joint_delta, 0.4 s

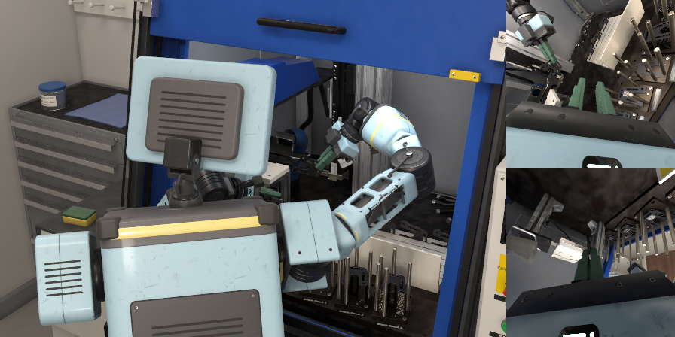R joints -31 119 57 73 -39 76 -92, 563 -396 258, 24 60 -77, -95 -1 -31, 2. L joints 81 -13 -56 112 30 -82 -36, 383 -235 249, 41 -79 -45, -57 17 -81, 21. Torso joints 446. Base. Camera -1259 38 1083, 91 -12 -41, -14 -99 -2

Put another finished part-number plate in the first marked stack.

R424492580614595450282498 L582526621396721469487500 B500500500
